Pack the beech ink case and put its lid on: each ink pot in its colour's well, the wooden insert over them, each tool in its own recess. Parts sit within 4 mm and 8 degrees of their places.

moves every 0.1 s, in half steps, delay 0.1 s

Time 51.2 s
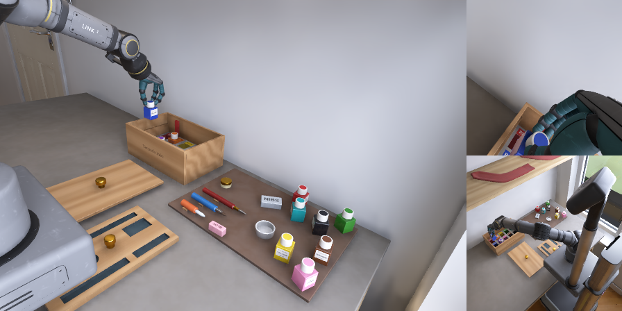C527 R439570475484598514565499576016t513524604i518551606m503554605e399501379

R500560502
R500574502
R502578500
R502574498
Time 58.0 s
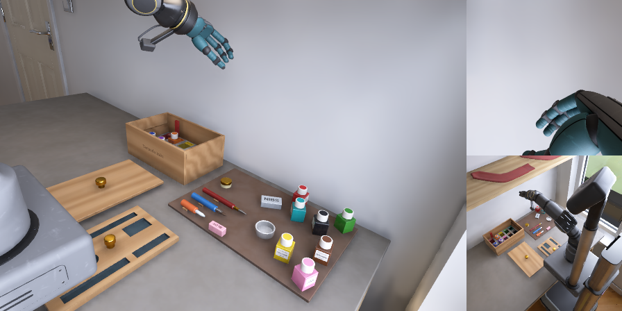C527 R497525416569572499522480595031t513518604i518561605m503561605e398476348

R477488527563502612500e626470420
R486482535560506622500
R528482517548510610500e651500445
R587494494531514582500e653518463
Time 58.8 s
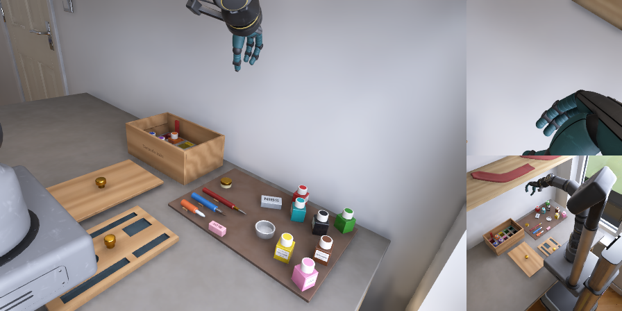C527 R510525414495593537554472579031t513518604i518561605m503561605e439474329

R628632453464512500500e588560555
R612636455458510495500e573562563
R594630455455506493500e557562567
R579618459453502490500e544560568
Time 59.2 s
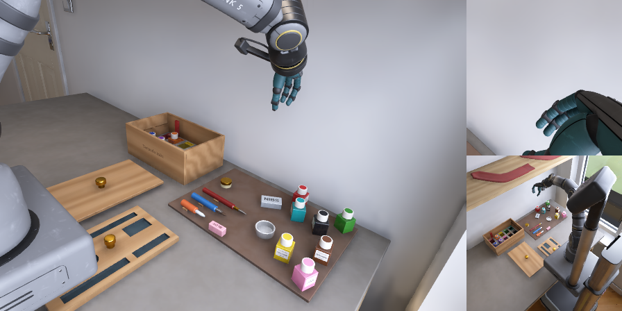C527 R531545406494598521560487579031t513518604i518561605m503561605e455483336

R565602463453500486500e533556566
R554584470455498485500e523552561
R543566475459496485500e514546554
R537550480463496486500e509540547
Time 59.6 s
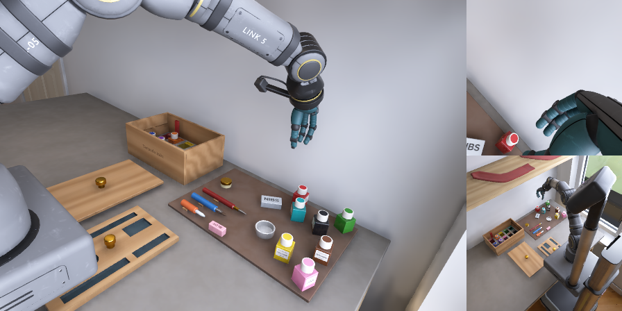C527 R542563399498600496560504580031t513518604i518561605m503561605e462493347

R528538485469496486500e506532539
R521526490477496489500e502524530
R513516493485498492500
R508510497491498495500
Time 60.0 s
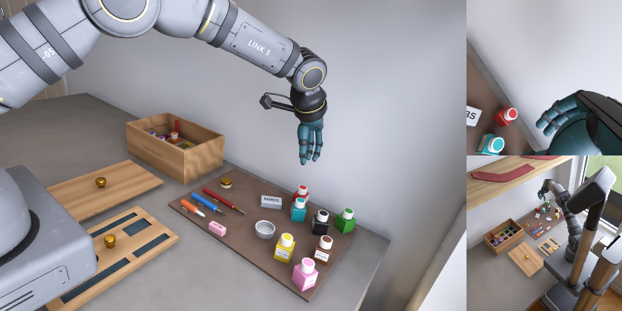C527 R547570396505597478559515580031t513518604i518561605m503561605e463498353

R504504498
hold
hold
R500502500i500501500
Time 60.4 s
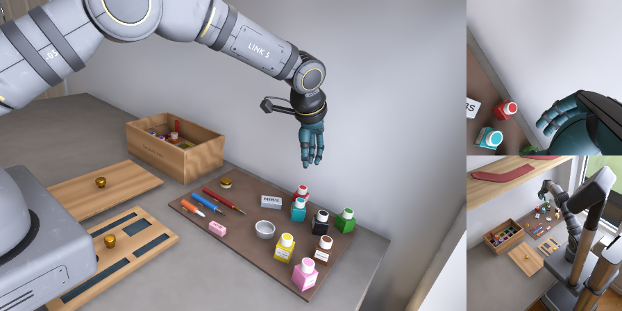C527 R548571395507596474558517579031t513518604i518561605m503561605e463499355

R500522500t500498500i500503500m501502500
R498544500
R498572500
R500586500m500501500
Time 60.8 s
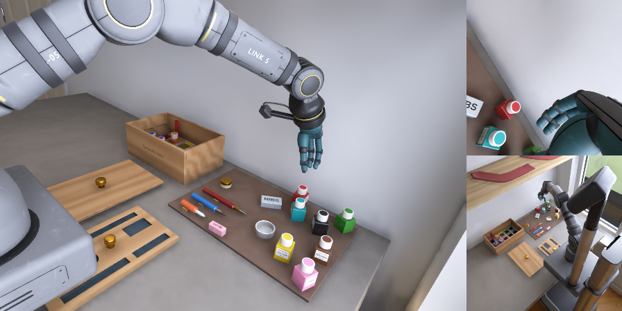C527 R548575395507596474558517579034t513516604i518563605m504563605e463500355

R500586500
R500574498
R500548498
hold
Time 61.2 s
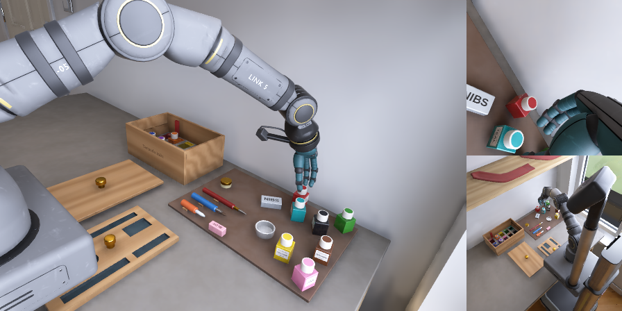C527 R548588395507596474558517579035t513516604i518563605m504563605e466505356

R500510500
hold
hold
hold
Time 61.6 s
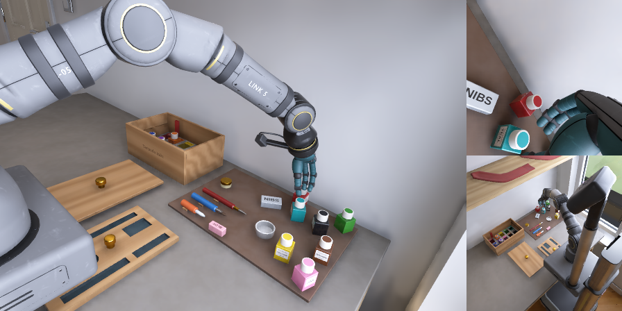C527 R548590395507596474558517579035t513516604i518563605m504563605e467507356

R500506500500510502500
R500514502502518502500
R500522502502522502500
R500526502500522500500
R500534502
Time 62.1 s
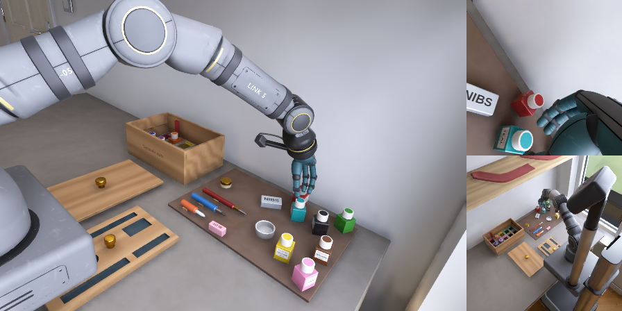C527 R548592395505596474564517575035t513516604i518563605m504563605e467508358

R500538500
R500528500
hold
R500506500
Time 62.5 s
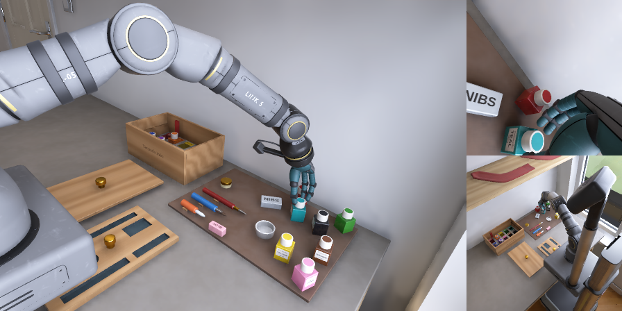C527 R548598395503596473568518571035t513516604i518563605m504563605e467511360

hold
hold
hold
Rt500503500i500497500m500497500
Rt500505500i500495500m500495500
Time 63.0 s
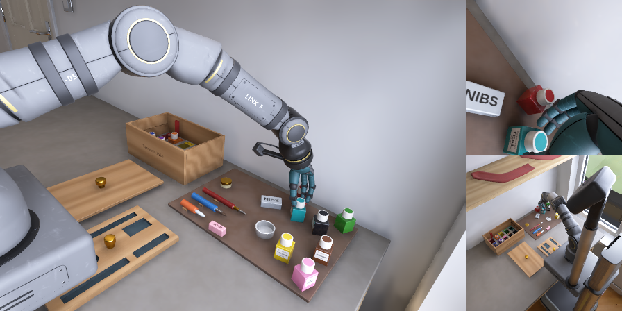C527 R548598395503596473568517571035t513516604i518563605m504563605e467512360

Rt500505500i500495500m500495500
Rt500505500i500495500m500495500
Rt500504500i500495500m500495500
Rt500504500i500495500m500495500
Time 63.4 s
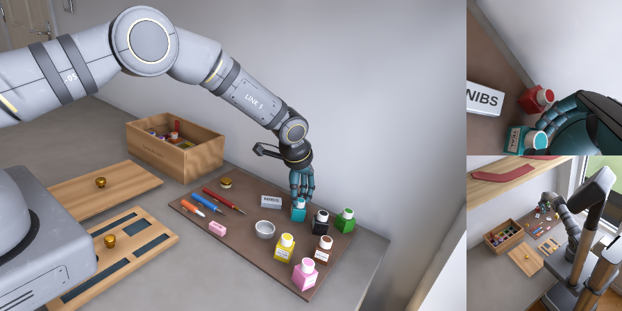C527 R548598395503596473568517571025t513521604i518558605m504558605e467512360

Rt500504500i500494500m500495500
Rt500501500i500499500m500499500
Rt500506499i500496499m500498499
Rt501512496i499494497m500497498
R500498500t501515496i499492497m500496498
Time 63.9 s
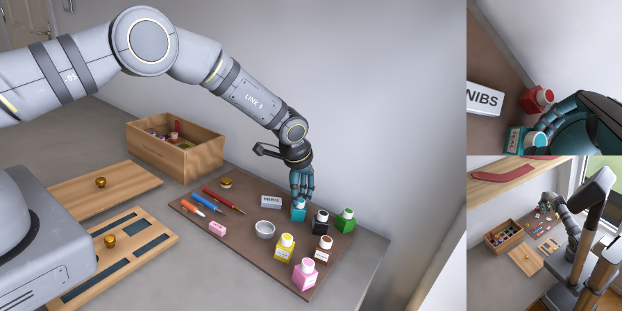C527 R548598395503596473568517571020t513522605i518554606m504555606e467512360

R500488500t501511496i500494498
R500476502t500509498m500495499
R489460511
R475448521
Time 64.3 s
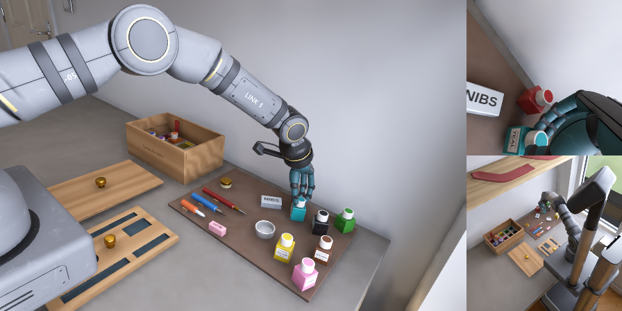C527 R548597395503596473568517571018t513524604i518554605m503555605e467511360

R457442537500496500500
R444444550500492500500t500511497i499493498
R439452555500478500500t501512497m501495498
R439460553500466500500t501513496i499492498m501494497
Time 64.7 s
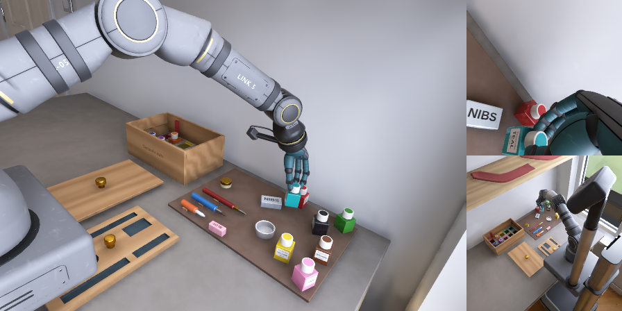C527 R543589400504596474567517572017t513524605i518553605m503554606e462505362

R437464555500456500500t501514496
R431464560500452500500
R419462573500452500500
R408458582500452500500m500494498
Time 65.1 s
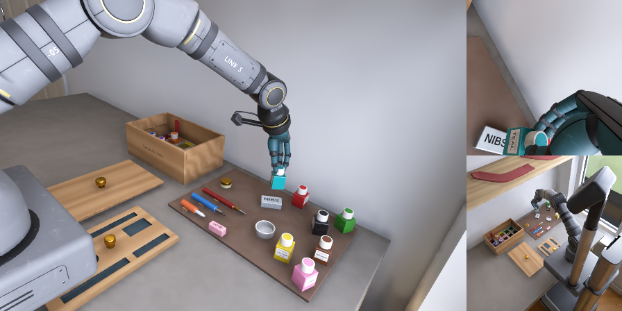C527 R533583410510596475551517584017t513524604i518553605m504554605e458499361

R401454587500452500500
R399454589500452502500
R397452591500450502500
R399454591500450500500
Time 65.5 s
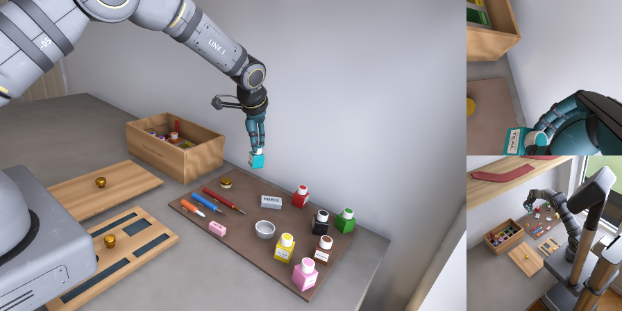C527 R519576423516596478528517595017t513524604i518553605m504554606e453494361

R399454591502450500500
R403456585502452500500
R412462578502452500500e482506520
R424468568500452500500
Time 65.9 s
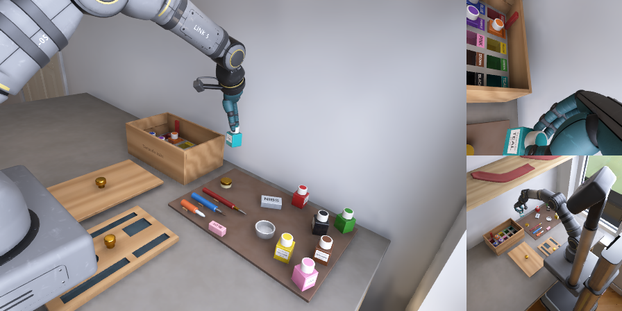C527 R503569438521596483501517599017t513524604i518553605m504554606e449493363

R433476559500456500500
R442482552500462500500
R444490550500474500500
R446502548
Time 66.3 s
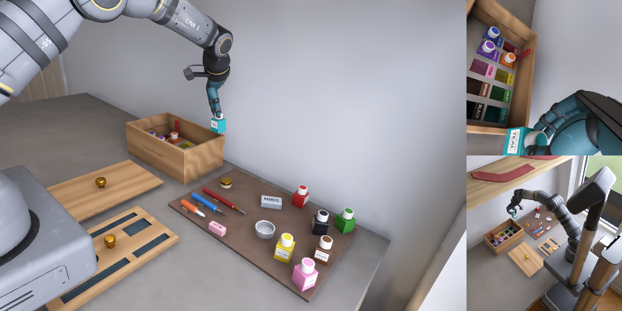C527 R492565449525596489477517596017t513524604i518553605m504554606e448495366

R457520537
R473538523
R489534511
hold
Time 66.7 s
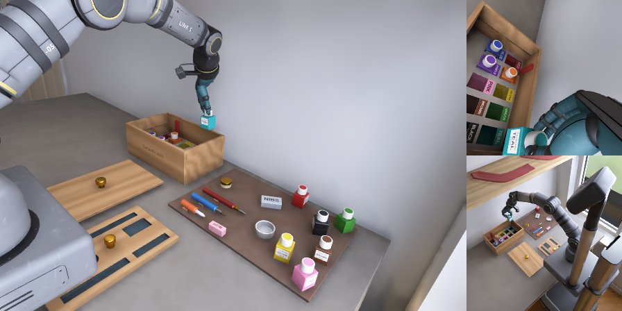C527 R485567455526596490471517594017t513524604i518553605m504554606e446498370

hold
R500502498
hold
hold
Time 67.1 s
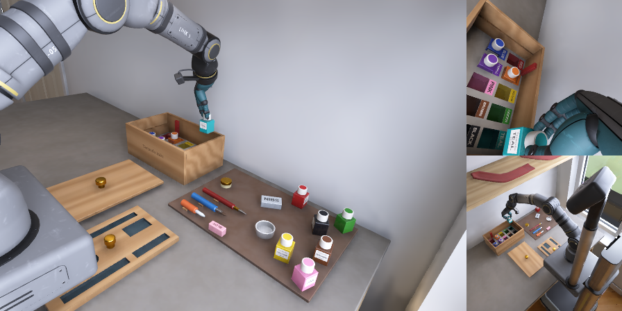C527 R484570456526596490471517594017t513524604i518553605m504554606e446499371

R500516498505504505500
R500534496511506509500
R502560496509506509500
R502574496
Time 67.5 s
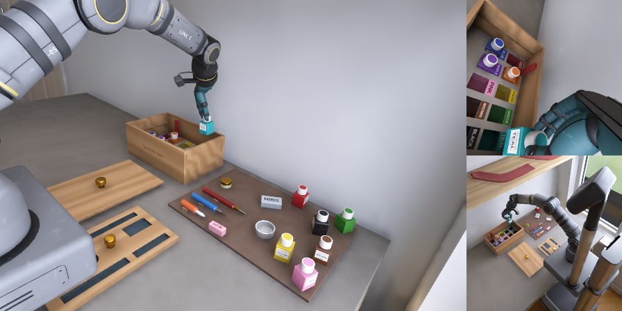C527 R484572456524597492472515595017t513524604i518553605m504554606e447499370

R500580498
R500574498
R500558498
R500540498
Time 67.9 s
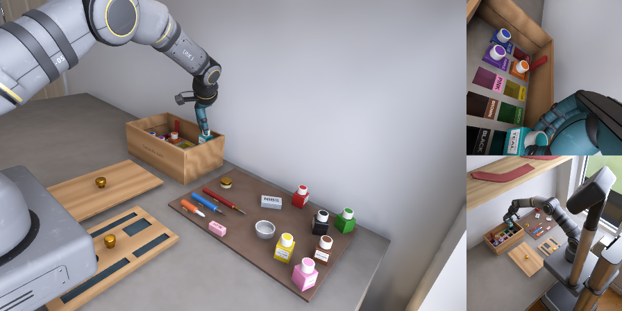C527 R484584456521598494473512596017t513524604i518553605m504554606e450503371

hold
hold
hold
hold
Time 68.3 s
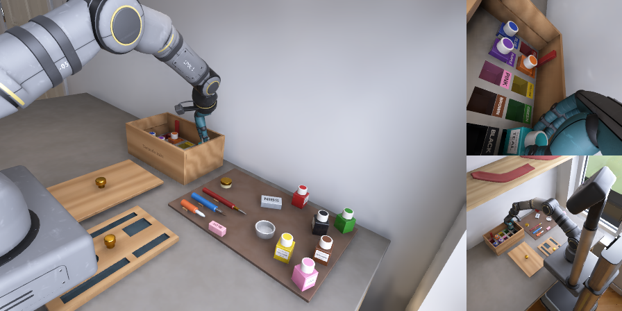C527 R484589455521598494474512596017t513524604i518553605m504554606e451505372

hold
R502504500
R502510500
R502516500502502500500
R502520500
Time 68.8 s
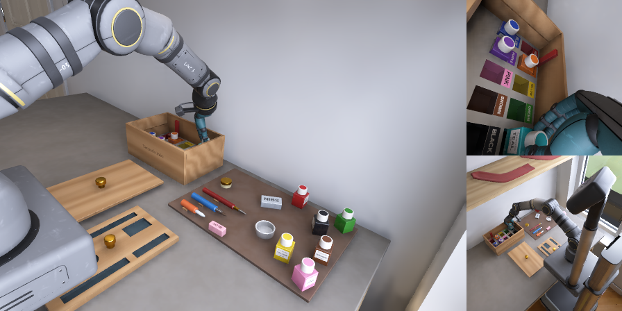C527 R484591456521598494474512596017t513524604i518553605m504554606e452506372

R500526500
R500530500
R500530498
R500528498
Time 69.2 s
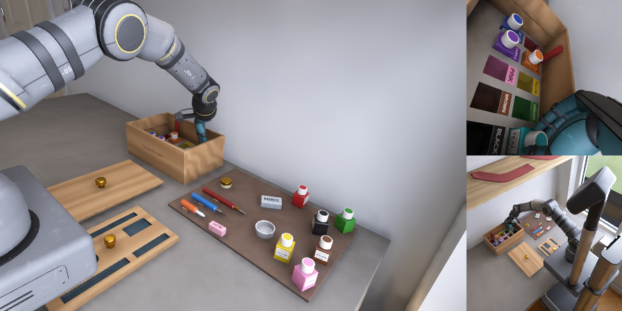C527 R484595456521598495474511596017t513524604i518553605m504554606e452508373

hold
R500510500
hold
hold
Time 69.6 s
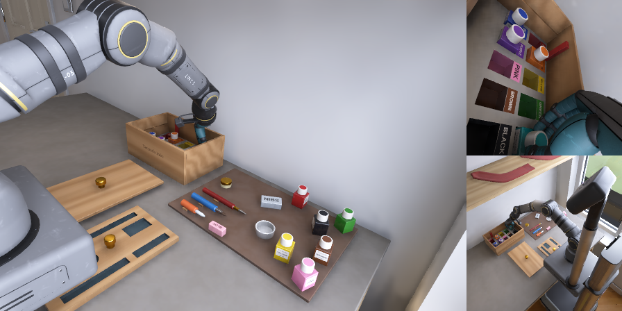C527 R484598456521598495474511596017t513524604i518553605m504554606e453510373

hold
Rt501507498i500496499m500497499
Rt500501500i500501500m500500501
Rt500499500m500501500
Rt500498500i500502500m500502500
Rt500498500i500502500m500502499
Rt500497500i500503500m500503500
Rt500496500i500505500m500505500
Rm500504500
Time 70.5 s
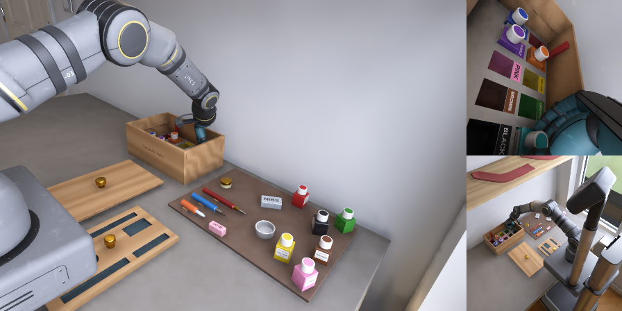C527 R484598456521598495474511596024t513521605i518557605m503558606e453510373

hold
hold
R502484498
R502456498
R505426493
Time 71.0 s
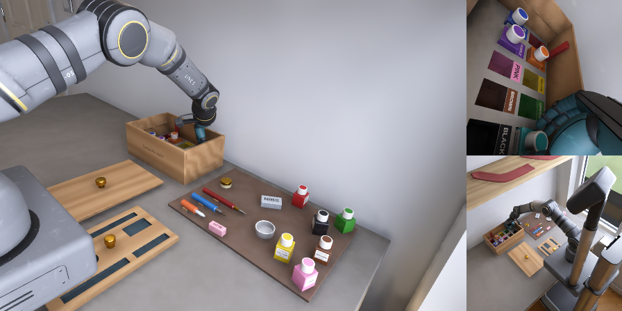C527 R484598456521598495474511596030t513518605i518560605m503561606e453509373

R510404481
R523408456500502502500
R543432424502508504500
R559460394501514506500
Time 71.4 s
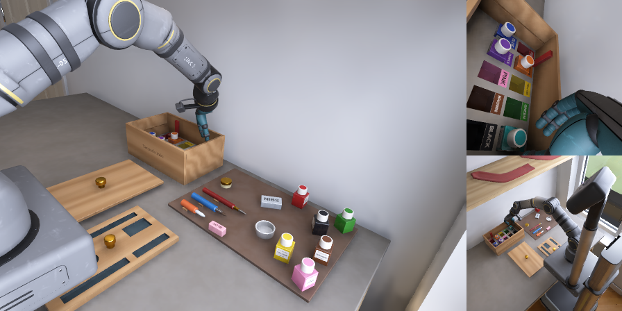C527 R486585453521598495474511596030t513518605i518560605m503561606e452502369

R569482377503518508500
R572494369503520508500
R574502366503518508500e525466422
R574504366503518508500e525474424
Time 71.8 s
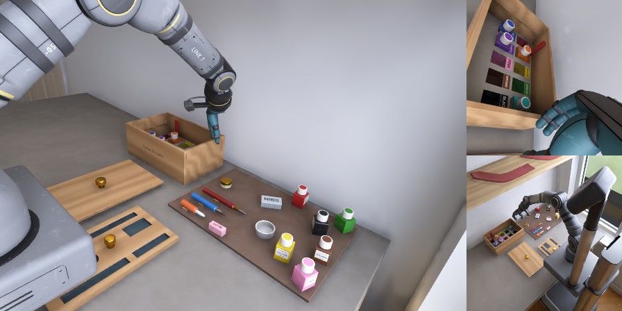C527 R495580436517598495482508598030t513518605i518560605m503561606e455493357

R574506366503518508500
R574506364503518508500
R574506364503518506500
R574508366503518506500
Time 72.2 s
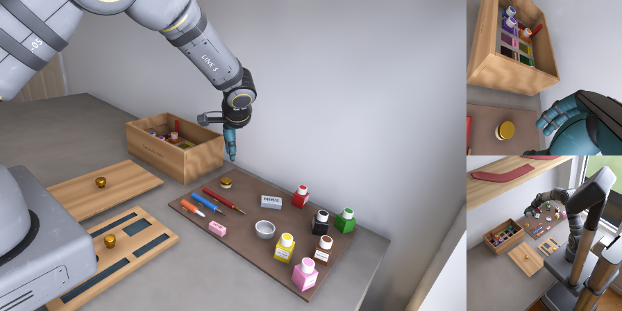C527 R506581415513599496492505600030t513518605i518560605m503561606e459489345

R574506366503518506500
R574508366503518508500
R574506366503518508500
R574508366503518506500
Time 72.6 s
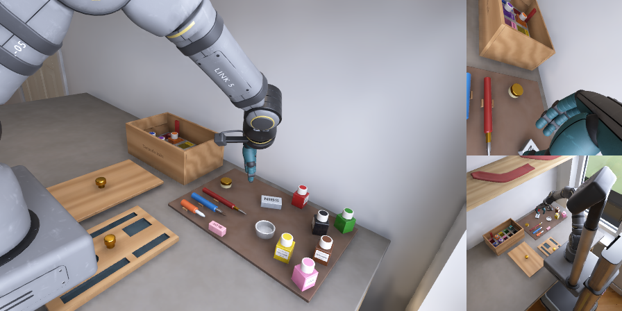C527 R517582393509600497501503600030t513518605i518560605m503561606e462489334

R574508366501518506500
R574508366503520508500
R572510367505526511500
R569514375505524511500
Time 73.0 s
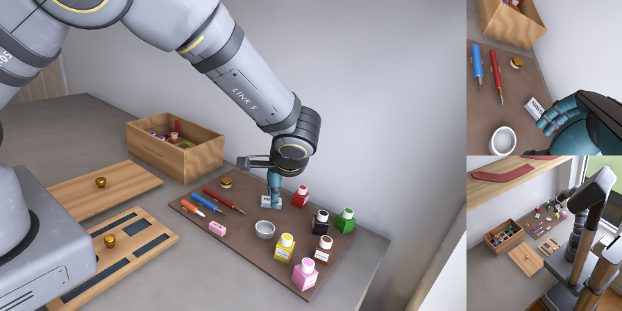C527 R528584372504600498511502599030t513518605i518560605m503561606e466492325

R561516388503518506500
R551524405
R541534422
R529534443
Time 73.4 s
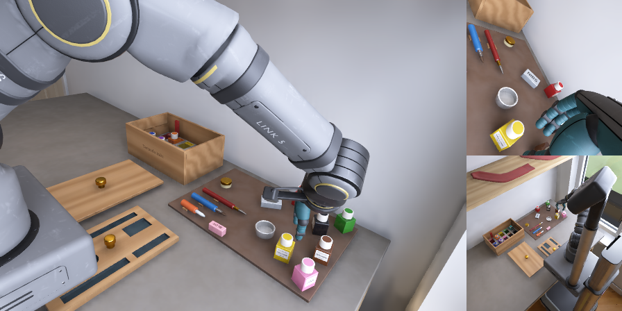C527 R538586353500600500522500598030t513518605i518560605m503561606e470498318

R518524468
hold
hold
hold
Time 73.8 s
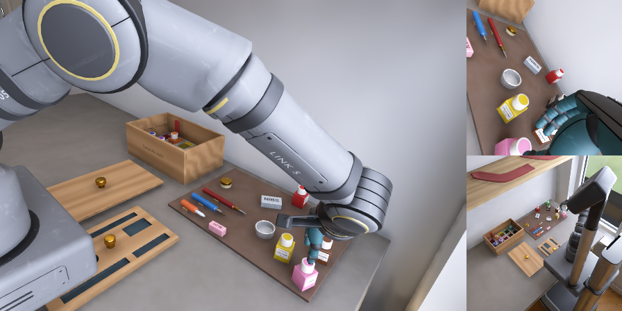C527 R542590346500600500522500597030t513518605i518560605m503561606e472503315

R500500500
hold
R500508502500502500500t500498500i500503500m500502500
R500524502500506500500
R498538504500508500500t500498500
R500546502
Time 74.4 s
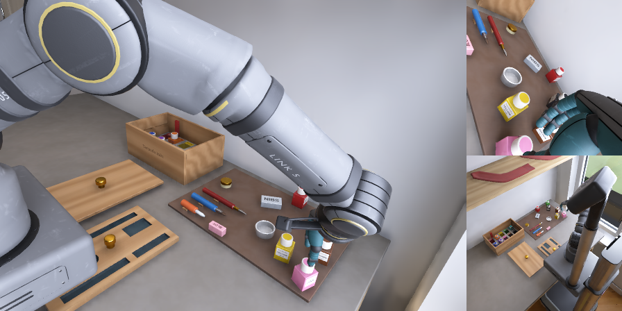C527 R542592346500600500523500597033t512517605i518562606m503563606e473503315

R500538502
hold
hold
R500504500
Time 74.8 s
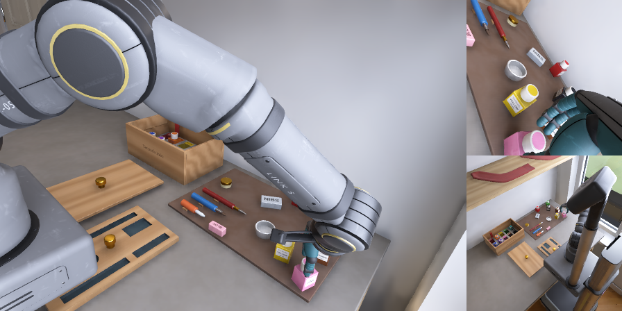C527 R542598346500600500526500597035t512516605i518563606m503563606e474506315

hold
hold
hold
Rt500506500i500494500m500494500
hold
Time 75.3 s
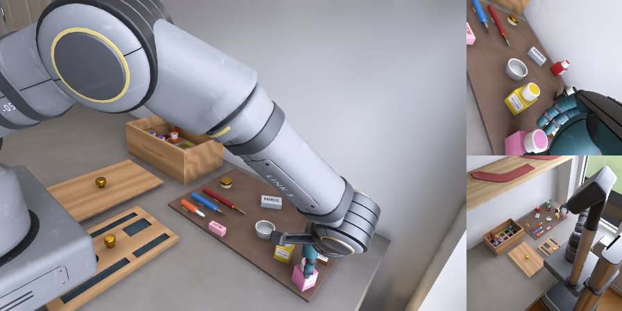C527 R542598346500600500526500597035t512516605i518563606m503563606e474506315

Ri500494500m500494500
Rt500505500i500494500m500494500
Rt500504500i500494500m500494500
Rt500504500i500494500m500494500
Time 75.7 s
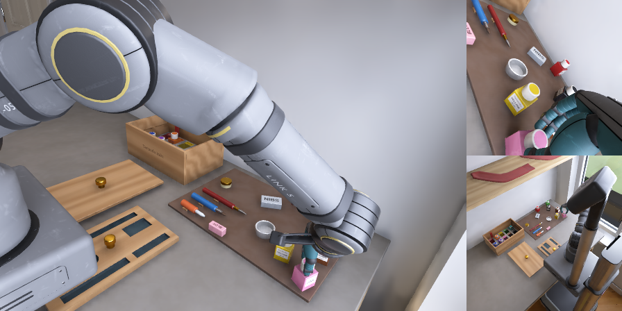C527 R542599346500600500526500597022t513522605i518556606m503556606e474506315

Rt500502499i500498499m500498499
Rt501508498i499495498m500498498
Rt501514496i499493497m500496497
Rt501515496i499492497
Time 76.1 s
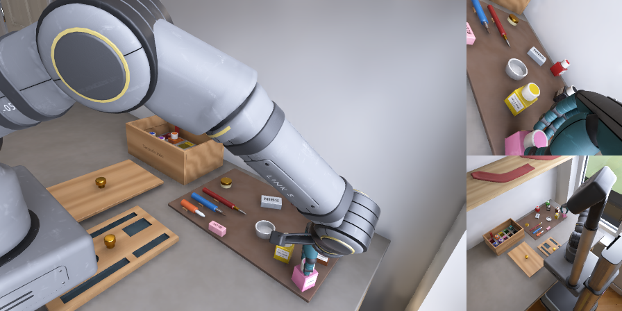C527 R542599346500600500526500597018t513523605i518554605m503553605e474506315

R500482502i500491498m501495499
R500456502
R493426509m501495498
R483404522i499491497
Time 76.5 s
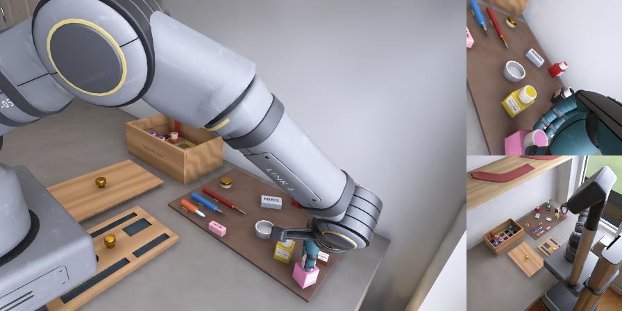C527 R542595346500600500526500597017t513524604i518553606m504553606e474505315

R465402544500498500500
R446414570500496500500
R429434590500492502500
R419454605500486502500
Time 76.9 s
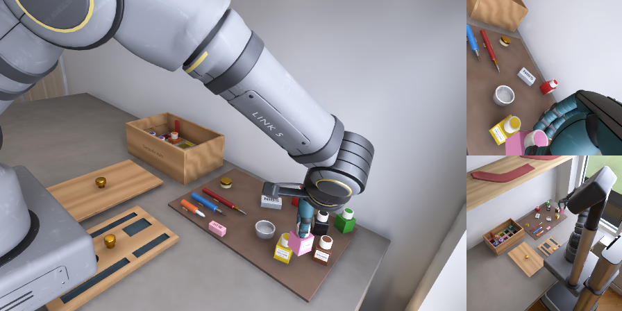C527 R537582352500600500525500597017t513523605i518553605m504553605e467495317

R412468615500484502500
R410476616500484500500
R408480618500486500500
R408484618500486500500
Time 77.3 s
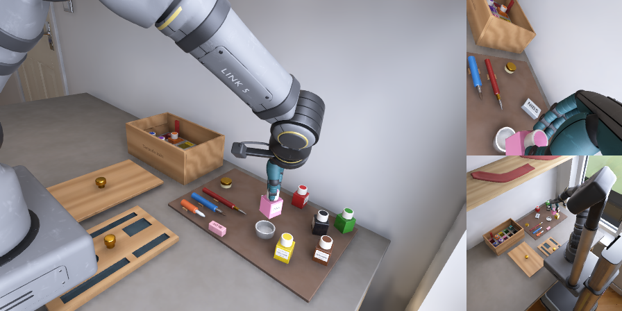C527 R523575372500600500517500598017t513523605i518553605m504553605e460486323

R407484620500486500500
R407486620500486502500
R407484620500486502500
R407484620500486500500
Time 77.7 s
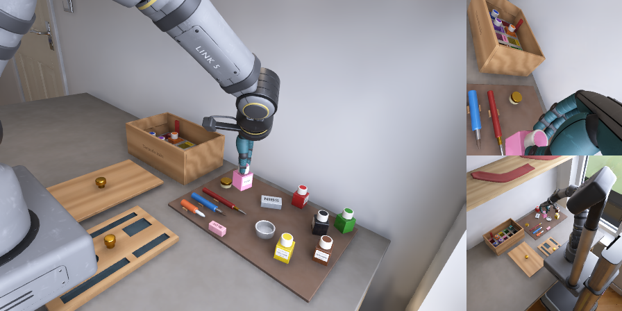C527 R509573391500600500510500599017t513523605i518553605m504553605e455482329

R408484618500488500500
R408484618500488500500
R407484620502488500500
R407484620502486500500
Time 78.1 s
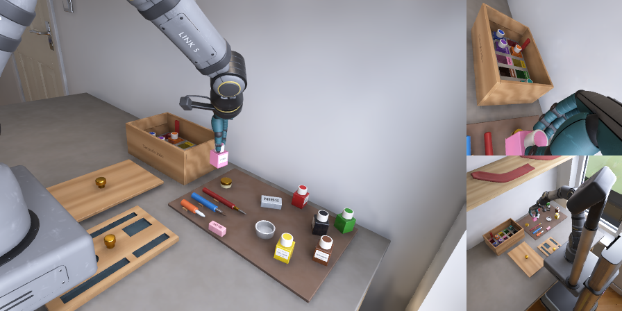C527 R494571410500600499503501600017t513523605i518553605m504553605e451481336

R407484620502486500500
R408484618500486500500
R408484618500486500500
R406486618500486500500
